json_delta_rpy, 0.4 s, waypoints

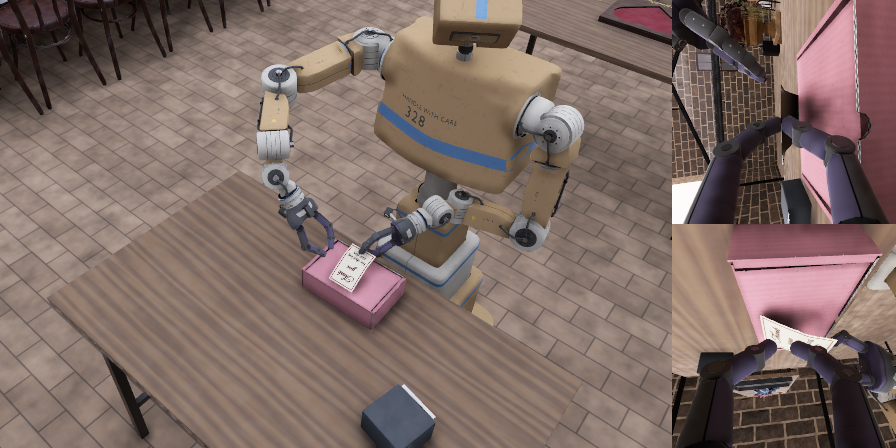R 456 -70 147, -11 61 -78, -99 -2 12, 13, tips 0 -15 146, 0 14 147. L 384 1 123, 91 -36 -20, -21 0 -98, 0, tips 0 4 145, 0 -7 146. Base. Camera 1274 591 1282, -56 -43 -71, -64 77 3

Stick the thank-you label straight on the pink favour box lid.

{"right": {"position": {"x": 3.1, "y": 66.3, "z": -32.6}, "rotation": {"roll": 0.0, "pitch": 2.5, "yaw": 0.1}, "grip": 0.11, "thumb": {"thumb_x": 0.0, "thumb_y": -0.3, "thumb_z": 0.0}, "index": {"index_x": 0.0, "index_y": 0.4, "index_z": 0.1}}, "left": {"position": {"x": -1.9, "y": 2.0, "z": -19.9}, "rotation": {"roll": -0.2, "pitch": 10.4, "yaw": 0.1}, "thumb": {"thumb_x": 0.0, "thumb_y": -11.5, "thumb_z": -5.9}, "index": {"index_x": 0.0, "index_y": 17.8, "index_z": -9.1}}, "base": {"forward": -0.1, "left": 0.0, "turn_left": 0.0}}
